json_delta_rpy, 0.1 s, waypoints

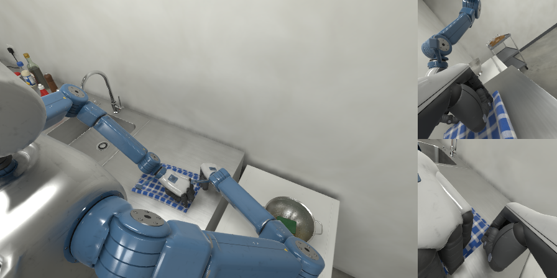R 611 -123 79, -8 21 -98, 86 50 4, 0, tips 30 62 114, 25 66 176, 9 62 106, -14 57 94, -31 55 85. L 465 -108 83, -1 -34 -94, 0 94 -34, 0, tips 30 -63 114, 24 -69 177, 9 -62 105, -15 -58 94, -31 -55 85. Camera -10 -437 1149, 63 29 -72, 45 -89 3

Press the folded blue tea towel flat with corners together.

{"right": {"position": {"x": 6.2, "y": -1.5, "z": -2.1}, "rotation": {"roll": -0.2, "pitch": 0.1, "yaw": -0.1}, "thumb": {"thumb_x": -0.4, "thumb_y": 0.6, "thumb_z": -0.1}, "index": {"index_x": -0.9, "index_y": 3.3, "index_z": 1.5}, "middle": {"middle_x": -0.1, "middle_y": -0.3, "middle_z": 0.7}, "ring": {"ring_x": -0.2, "ring_y": -0.3, "ring_z": 0.3}, "little": {"little_x": -0.1, "little_y": 0.0, "little_z": 0.0}}, "left": {"position": {"x": 0.3, "y": -0.1, "z": -0.1}, "thumb": {"thumb_x": 0.6, "thumb_y": 0.2, "thumb_z": 0.2}, "index": {"index_x": 0.0, "index_y": 1.0, "index_z": 0.0}, "middle": {"middle_x": 0.0, "middle_y": 0.0, "middle_z": -0.1}, "ring": {"ring_x": 0.0, "ring_y": 0.0, "ring_z": -0.1}, "little": {"little_x": 0.1, "little_y": 0.0, "little_z": -0.1}}}
